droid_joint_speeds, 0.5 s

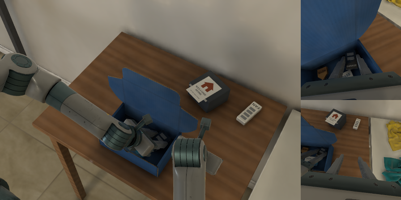R joints 11 35 -13 120 26 -91 30, 580 -352 176, 50 -2 -87, -5 -100 0, 58. L joints 57 -1 -105 77 18 -62 85, 623 -166 47, 59 -21 -78, -34 -94 0, 45. Torso joints 898. Base. Camera 69 -477 1157, 50 31 -81, 52 -85 0

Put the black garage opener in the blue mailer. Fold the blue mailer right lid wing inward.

[0.01, 0.00, 0.00, 0.00, 0.00, 0.00, 0.00, 0.54, -0.04, -0.02, -0.01, -0.09, -0.02, 0.06, 0.00, 0.53, -0.002, 0.000, 0.000, 0.000]
